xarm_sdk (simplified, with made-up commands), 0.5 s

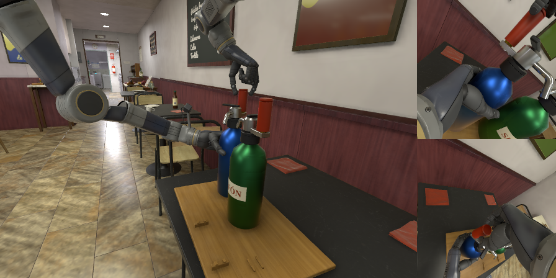R 611 -40 352, 1 0 -100, 41 -91 0, 20, tips 14 22 124, 16 71 125, 7 43 70, -10 41 60, -22 40 55. L 560 -55 173, -18 -96 -21, -98 18 0, 87, tips 14 8 123, 21 -94 125, 4 -94 127, -12 -94 123, -28 -93 108. Base. Camera 33 -382 409, 73 61 -32, 65 -76 2
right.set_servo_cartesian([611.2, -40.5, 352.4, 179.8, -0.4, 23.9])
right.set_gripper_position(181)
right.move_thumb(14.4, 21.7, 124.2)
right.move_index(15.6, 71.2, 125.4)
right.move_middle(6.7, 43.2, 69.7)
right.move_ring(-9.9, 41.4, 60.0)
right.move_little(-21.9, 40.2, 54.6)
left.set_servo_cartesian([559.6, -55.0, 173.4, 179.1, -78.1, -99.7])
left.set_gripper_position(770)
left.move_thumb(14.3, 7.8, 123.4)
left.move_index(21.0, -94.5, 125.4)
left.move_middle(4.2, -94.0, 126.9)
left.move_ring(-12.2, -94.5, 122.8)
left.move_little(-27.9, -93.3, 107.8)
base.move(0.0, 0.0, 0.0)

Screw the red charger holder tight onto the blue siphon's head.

right.set_servo_cartesian([610.8, -40.6, 352.0, 179.8, 0.1, 81.9])
right.set_gripper_position(188)
right.move_thumb(14.5, 21.5, 124.2)
right.move_index(14.9, 71.8, 125.5)
right.move_middle(6.5, 43.1, 73.7)
right.move_ring(-9.9, 41.2, 64.7)
right.move_little(-21.9, 40.2, 57.6)
left.set_servo_cartesian([559.8, -55.0, 174.0, 178.9, -78.1, -99.5])
left.set_gripper_position(632)
left.move_thumb(12.1, -40.2, 123.4)
left.move_index(20.7, -77.5, 126.5)
left.move_middle(4.7, -70.3, 123.0)
left.move_ring(-11.2, -86.3, 123.1)
left.move_little(-26.5, -86.2, 110.1)
